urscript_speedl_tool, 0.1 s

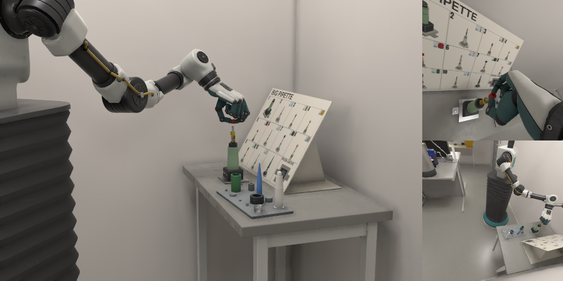R 67 287 1682, 5 100 4, 96 -4 -27, 4, tips 18 33 106, 19 59 108, 7 45 63, -10 42 56, -22 41 51. Base. Camera 468, 0 20 98, 100 1 0

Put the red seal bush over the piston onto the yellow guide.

speedl(in_tool([-0.003, -0.007, 0.016, -0.11, 0.21, 0.00]), a=5)
rq_move(255)
set_thumb([0.000, 0.000, 0.000])
set_index([0.000, 0.000, 0.000])
set_middle([0.000, 0.000, 0.000])
set_ring([0.000, 0.000, 0.000])
set_little([0.000, 0.000, 0.000])
set_base([0.000, 0.000, 0.00])
